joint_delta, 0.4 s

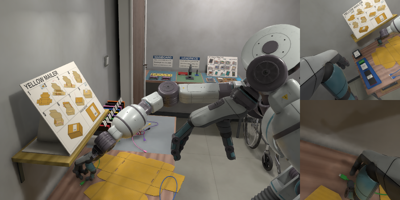R joints 116 9 -116 59 -115 51 -91, 969 33 8, -1 14 -99, 95 -32 -5, 6, tips 24 39 133, 27 78 135, 8 54 93. L joints 25 83 51 130 92 -101 35, 458 450 479, 0 0 -100, -100 0 0, 119, tips 21 14 152, 30 -130 154, 6 -130 154. Torso joints 420. Base. Camera 566 998 825, 7 -94 -35, -100 -8 2

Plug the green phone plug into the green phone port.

R489486499476502497491500t500500500i500501500m500500500 L500499500500500500500500 B500500500
